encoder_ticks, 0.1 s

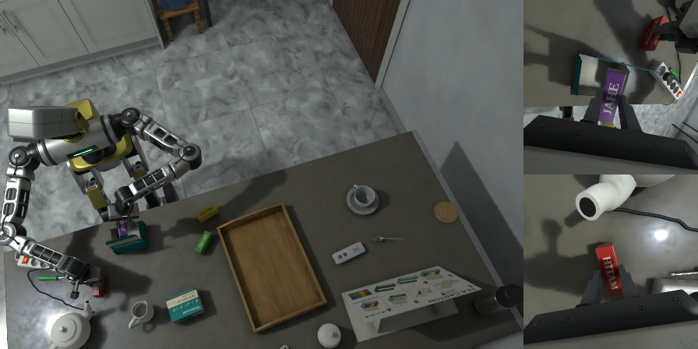R joints 76 28 -82 76 73 -86 62, 543 -152 56, 8 -2 -100, -26 -97 0, 28. L joints 87 38 -82 116 92 -74 73, 389 38 169, 5 -38 -92, -9 -92 37, 28. Torso joints 335. Base. Camera 1165 413 1784, -42 13 -90, 37 93 -4
2913,2367,1118,2908,2884,1068,2756,28,3041,2484,1112,3364,3100,1206,2874,28,335,0,0,2048

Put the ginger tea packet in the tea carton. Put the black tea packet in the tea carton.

2913,2367,1118,2908,2884,1068,2756,23,3012,2464,1092,3344,3064,1229,2870,22,335,0,0,2048
